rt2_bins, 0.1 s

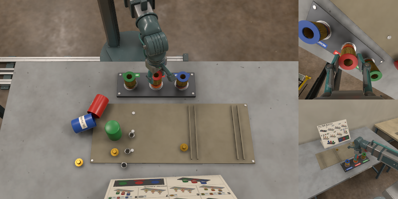R 560 174 84, 0 0 -100, 64 -77 0, 48. Base. Camera 1167 167 1167, -42 -2 -91, 0 100 -2

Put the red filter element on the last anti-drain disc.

0 128 128 127 128 128 128 145 128 128 128
